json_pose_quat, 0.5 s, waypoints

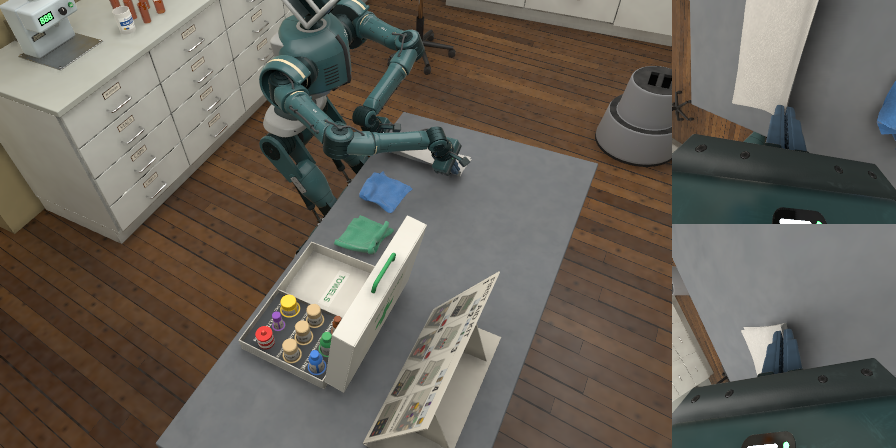R 601 -93 42, 21 43 -88, -3 -90 -44, 2. L 352 -81 40, 21 43 -88, -1 -90 -44, 2. Base. Camera 1024 -1455 1343, -38 56 -74, 87 49 -8
{"right": {"position": [0.601, -0.093, 0.042], "rotation": [0.226, -0.969, 0.037, -0.098], "gripper": 0.002}, "left": {"position": [0.352, -0.081, 0.040], "rotation": [0.224, -0.969, 0.028, -0.102], "gripper": 0.002}, "base": [0.000, 0.000, 0.000]}

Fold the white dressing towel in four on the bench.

{"right": {"position": [0.601, -0.115, 0.030], "rotation": [0.226, -0.968, 0.036, -0.100], "gripper": 0.001}, "left": {"position": [0.351, -0.104, 0.028], "rotation": [0.223, -0.969, 0.028, -0.102], "gripper": 0.000}}
